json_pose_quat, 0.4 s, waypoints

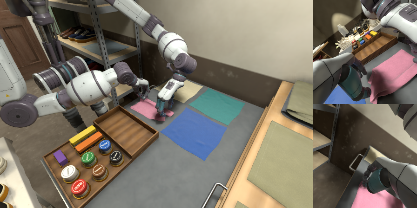R 340 183 37, 0 -1 -100, 21 98 -1, 0, tips 23 66 148, 30 81 153, 6 65 152. L 538 130 67, 1 -1 -100, 20 98 0, 44, tips 21 -26 153, 30 -91 154, 6 -91 155. Base. Camera 804 -412 606, -39 66 -64, 87 50 -2
{"right": {"position": [0.340, 0.183, 0.037], "rotation": [0.000, -0.104, -0.995, 0.003], "gripper": 0.000, "thumb": [0.023, 0.066, 0.148], "index": [0.030, 0.081, 0.153], "middle": [0.006, 0.065, 0.152]}, "left": {"position": [0.538, 0.130, 0.067], "rotation": [0.007, 0.102, 0.995, -0.002], "gripper": 0.044, "thumb": [0.021, -0.026, 0.153], "index": [0.030, -0.091, 0.154], "middle": [0.006, -0.091, 0.155]}, "base": [0.000, 0.000, 0.000]}

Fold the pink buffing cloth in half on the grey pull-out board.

{"right": {"position": [0.339, 0.183, 0.038], "rotation": [0.004, -0.104, -0.995, 0.002], "thumb": [0.023, 0.071, 0.145], "index": [0.030, 0.075, 0.151], "middle": [0.006, 0.063, 0.151]}, "left": {"position": [0.540, 0.117, 0.062], "rotation": [0.015, 0.102, 0.995, -0.002], "gripper": 0.045, "thumb": [0.021, -0.025, 0.153]}}
